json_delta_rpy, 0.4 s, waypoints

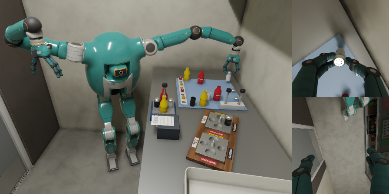R 270 -386 286, 0 0 -100, 50 87 0, 126, tips 0 -75 146, 12 74 147, -12 74 147. L 231 817 96, -1 -1 -100, 87 50 -1, 21, tips 0 19 143, 12 -19 146, -12 -18 146. Base. Camera 1298 -195 707, -81 27 -53, 32 95 0

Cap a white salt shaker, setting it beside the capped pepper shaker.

{"right": {"position": {"x": 0.2, "y": -0.1, "z": -0.3}}, "left": {"position": {"x": 22.9, "y": -33.3, "z": 72.8}, "rotation": {"roll": 0.1, "pitch": 0.0, "yaw": -1.4}, "grip": 0.04, "thumb": {"thumb_x": 0.0, "thumb_y": -39.4, "thumb_z": -25.9}, "index": {"index_x": 0.0, "index_y": 33.3, "index_z": -16.3}, "middle": {"middle_x": 0.0, "middle_y": 33.8, "middle_z": -17.6}}, "base": {"forward": 0.0, "left": -0.2, "turn_left": 0.0}}
